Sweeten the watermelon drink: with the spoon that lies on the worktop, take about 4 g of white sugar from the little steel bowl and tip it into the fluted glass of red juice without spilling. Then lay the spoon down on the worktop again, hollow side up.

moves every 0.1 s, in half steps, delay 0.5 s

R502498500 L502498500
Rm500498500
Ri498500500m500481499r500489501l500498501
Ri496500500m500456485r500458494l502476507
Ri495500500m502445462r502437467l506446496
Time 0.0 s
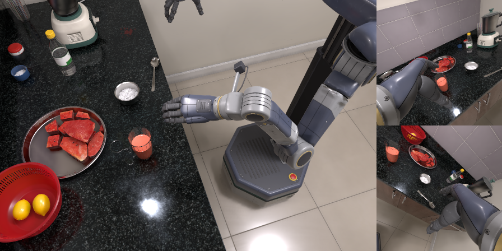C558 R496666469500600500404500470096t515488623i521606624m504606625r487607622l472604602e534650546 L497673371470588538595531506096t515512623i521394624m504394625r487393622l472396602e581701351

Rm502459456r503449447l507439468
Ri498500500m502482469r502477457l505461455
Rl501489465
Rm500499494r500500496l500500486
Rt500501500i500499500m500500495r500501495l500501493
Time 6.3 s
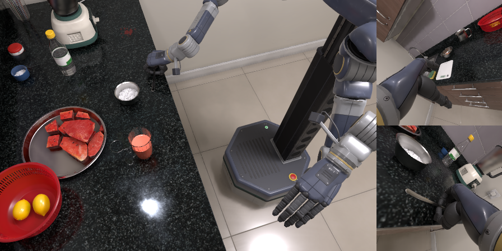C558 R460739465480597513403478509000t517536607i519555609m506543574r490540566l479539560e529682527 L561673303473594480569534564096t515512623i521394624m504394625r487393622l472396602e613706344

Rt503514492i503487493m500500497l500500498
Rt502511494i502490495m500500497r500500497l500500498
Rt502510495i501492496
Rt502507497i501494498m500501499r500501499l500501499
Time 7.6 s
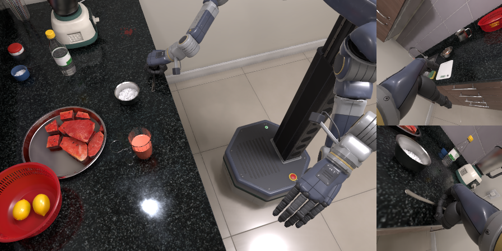C558 R460738465479597513403478509000t517539605i520550606m506544569r490541561l478540555e529682527 L561673303473594480569534564096t515512623i521394624m504394625r487393622l472396602e613707344

R502494502
R500484502t501504499
R500468502i501497498
R502456502t501505498i501496498
R504452501t501506497i501495497
R502452500t501504498i500497498e491476505
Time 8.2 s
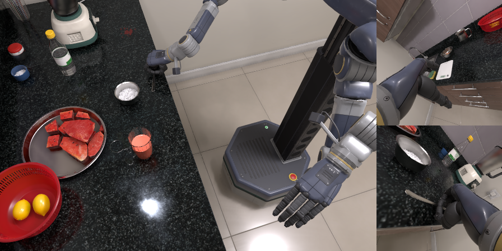C558 R460738465480597513403478509000t517539606i520550607m506543570r490541562l479540557e528680528 L561673303473594479569534564096t515512623i521394624m504394625r487393622l472396602e613707344

R502464502
R502476502
Rt501505498i501496498
Rt501505497i501495497
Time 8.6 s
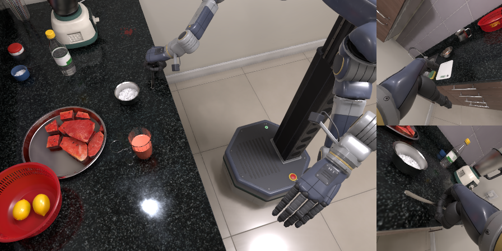C558 R460731465480597513403478509000t517539606i520550607m506543570r490541562l479540557e528678529 L561673303473594479569534564096t515512623i521394624m504394625r487393622l472396602e613707344

Rt501506497
R502498500t501504498i500496498
Ri501496498
R499496496498498500500t501505498
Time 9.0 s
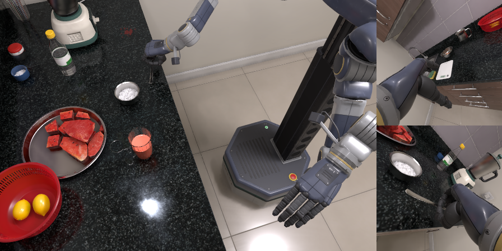C558 R460724465480597513403478509000t517539606i519550607m506543570r490541562l479540557e527675529 L561673303473594480569534564096t515512623i521394624m504394625r487393622l472396602e613707344

R495492489496498499500t501504498
R493484479490496499500
R490476468484494496500m500500499r500500499l500500499
R483468457478492495500
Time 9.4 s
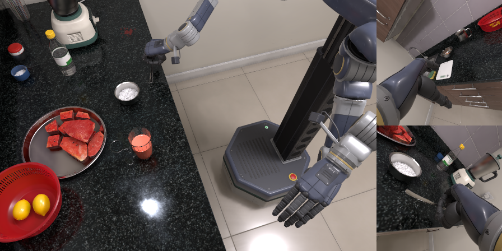C558 R460724465480597513403478509000t517539606i519550607m506543570r490541562l479540557e527675529 L561673303473594480569534564096t515512623i521394624m504394625r487393622l472396602e613707344

R479464447473490494500e488490486
R476462438471488492500m500500499
R475462432469488492500r500500499
R473466430467488494500l500500499
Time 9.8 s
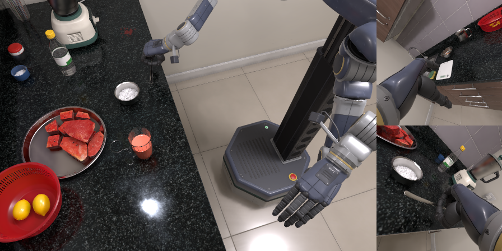C558 R459722462480598509402479508000t517539606i520550607m506543570r490541562l479540557e526674529 L561673303473594480569534564096t515512623i521394624m504394625r487393622l472396602e613707344

R473472432465488493500m500500499
R473478432465488491500e488504468
R475484432467488494500e487504464
R476490436469488494500r499500499
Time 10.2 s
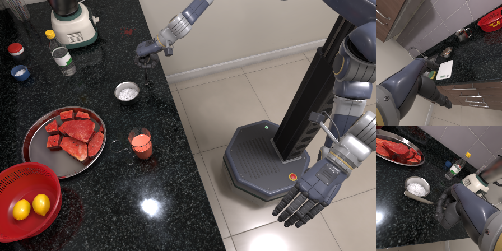C558 R454715450486598489401486504000t517539606i520550607m506543569r490541562l479540556e524673525 L561673303473594479569534564096t515512623i521394624m504394625r487393622l472396602e613707344

R477494443471490494500
R482496453476492495500
R487498464482494496500
R493498477488496498500
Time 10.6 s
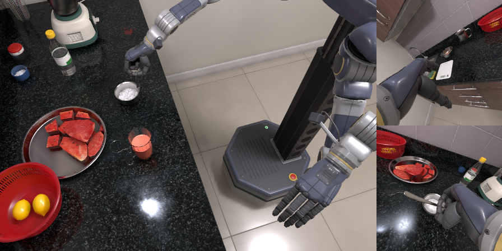C558 R447708430495591460400494497000t517539606i520550607m506544568r490541561l479540555e520674516 L561673303473594479569534564096t515512623i521394624m504394625r487393622l472396602e613707344

R498498488492498499500
R499498496
R500498500
hold
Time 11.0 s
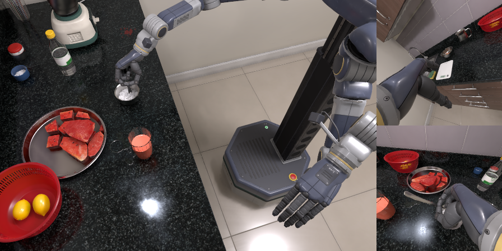C558 R443707419502583444400497491000t517539606i520550607m506543568r490541560l478540555e519676510 L561673303473594480569534564096t515512623i521394624m504394625r487393622l472396602e613707344

Rm500500499
R504500503
R503506504498500500500
R501512506494502499500
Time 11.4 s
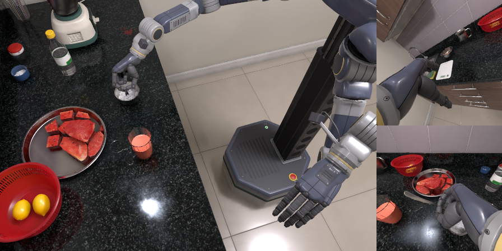C558 R441706414505579439401498489000t517539606i520550607m506543568r490541560l478540555e518677507 L561673303473594480569534564096t515512623i521394624m504394625r487393622l472396602e613707344

R501524510488504496500
R502534512485506494500e513526506
R503538510487506494500
R501536508488506496500
R501532508
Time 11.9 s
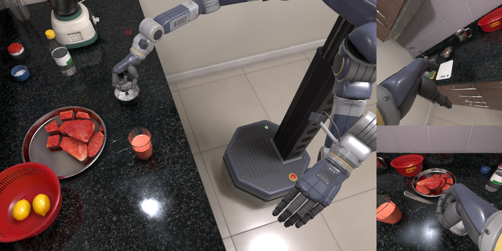C558 R441707414505578438401498489000t517539606i520550607m506543567r490541560l478540555e519678507 L561673303473594480569534564096t515512623i521394624m504394625r487393622l472396602e613707344

R503526506502502500500
R501522504510500501500
R502520502514500504500
R501516504517500506500
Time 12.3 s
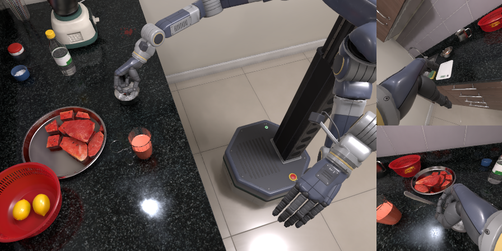C558 R441714416505572431400500493000t517539606i520550607m506543567r490541560l478540555e522683508 L561673303473594480569534564096t515512623i521394624m504394625r487393622l472396602e613707344

R501514506521500507500
R499512508523500507500
R499508510523500507500e487480492
R501506510525500507500e487478492
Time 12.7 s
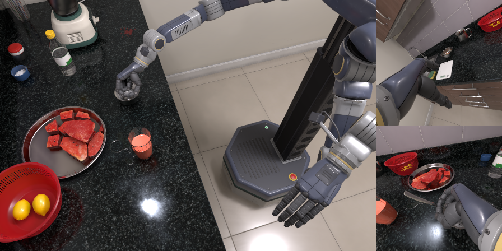C558 R441720417504573431400501494000t517539606i520550607m506543567r490541560l478540555e523686508 L561673303473594480569534564096t515512623i521394624m504394625r487393622l472396602e613707344

R501502504525500509500e488480486
R502500500523500507500
R504496497523500507500
R505494495523500507500
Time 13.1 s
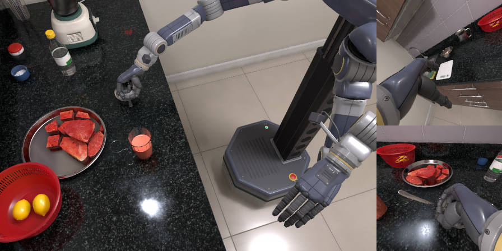C558 R440725419500584445400496494000t517539606i520550608m506543567r490541560l478540555e521683506 L561673303473594480569534564096t515512623i521394624m504394625r487393622l472396602e613707344

R505494493523500507500
R503492494523500507500
R505494495523500507500
R505494493523500509500
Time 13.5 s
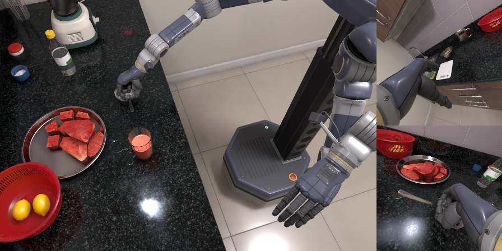C558 R440726420496591460401492493000t517539606i520550608m506543567r490541560l478540555e519680504 L561673303473594480569534564096t515512623i521394624m504394625r487393622l472396602e613706344

R505492493523500509500
R505492493523500507500
R505488493523500507500e491474464
R505484495523500507500
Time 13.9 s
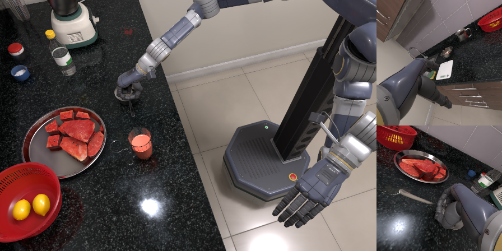C558 R440725419490597479401488491000t517539606i520550608m506543567r490541560l478540555e516675498 L561673303473594480569534564096t515512623i521394624m504394625r487393622l472396602e613707344

R505484495521500507500
R504488497516500504500
R502490498510500503500
hold
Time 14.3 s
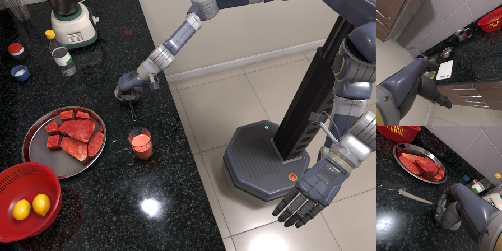C558 R441724418484599494402484489000t517539606i520550608m506543567r490541560l478540555e515672492 L561673303473594480569534564096t515512623i521394624m504394625r487393622l472396602e613707344

hold
hold
hold
hold
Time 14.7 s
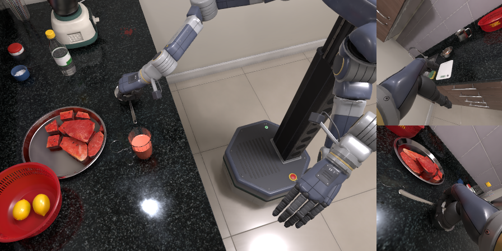C558 R441721417480597510403481486000t517539606i520550608m506543567r490541560l478540555e514668486 L561673303473594480569534564096t515512623i521394624m504394625r487393622l472396602e613707344

hold
hold
hold
hold
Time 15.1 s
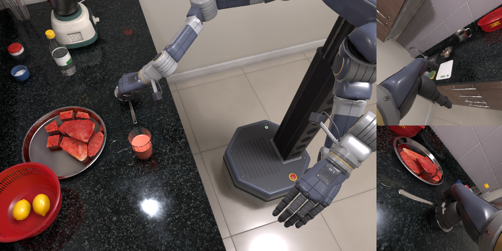C558 R441721416479597512403481486000t517539606i520550608m506543567r490541560l478540555e514667485 L561673303473594480569534564096t515512623i521394624m504394625r487393622l472396602e613707344

R503498504496498497500
R505498507492494497500
R507496509485488494500
R511494510477482491500
